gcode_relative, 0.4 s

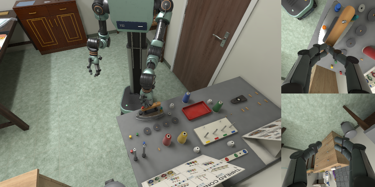R 389 -279 189, 39 -11 -91, 36 93 5, 32, tips 0 -25 145, 12 24 147, -12 24 147. L 609 162 149, 0 0 -100, 58 82 1, 3, tips 0 10 145, 12 -10 147, -12 -10 147. Base. Camera 1189 199 942, -65 -8 -76, -12 99 0

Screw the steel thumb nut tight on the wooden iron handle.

T1 G91 G1 X0.0 Y0.0 Z0.0 A0.0 B0.0 C0.0 S32.3
T2 G91 G1 X1.0 Y0.0 Z-0.3 A0.0 B0.1 C-40.4 S5.3
